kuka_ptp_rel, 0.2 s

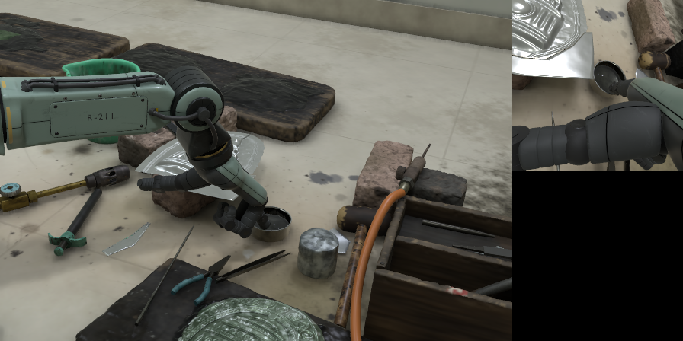R joints 42 22 64 3 -67 -9, 522 -364 48, -25 17 -95, 80 -52 -30, 114, tips 118 -27 96, 33 165 124, 7 48 77, -14 45 71. Torso joints 10. Camera -192 -706 628, 81 31 -50, 38 -92 5

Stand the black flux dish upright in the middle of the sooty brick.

PTP_REL {A1 -0.13, A2 0.01, A3 2.63, A4 -0.10, A5 -2.64, A6 0.29}
GRIP(114.1)
